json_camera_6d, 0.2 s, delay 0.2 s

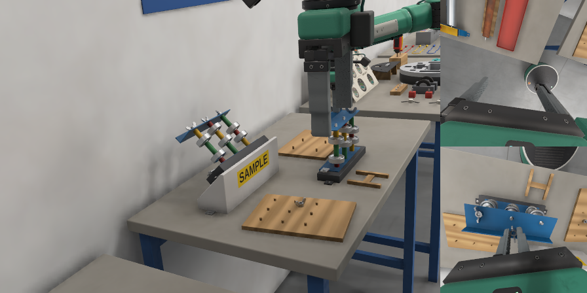R 370 -125 1517, 10 94 32, -21 33 -92, 15. L 137 -43 573, 10 94 32, 43 -33 84, 110. Base. Camera 611, -10 -94 -32
{"right": {"position": [0.370, -0.125, 1.517], "rotation": [0.972, -0.024, -0.235, -0.214, 0.331, -0.919], "gripper": 0.015}, "left": {"position": [0.137, -0.043, 0.573], "rotation": [-0.899, -0.051, 0.435, 0.426, -0.334, 0.841], "gripper": 0.110}, "base": [0.000, 0.000, 0.000]}

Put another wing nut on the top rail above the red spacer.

{"right": {"position": [0.378, -0.123, 1.515], "rotation": [0.972, -0.025, -0.236, -0.214, 0.333, -0.918], "gripper": 0.000}, "left": {"position": [0.136, -0.043, 0.573], "rotation": [-0.899, -0.052, 0.434, 0.426, -0.334, 0.841], "gripper": 0.110}, "base": [0.000, 0.000, 0.000]}
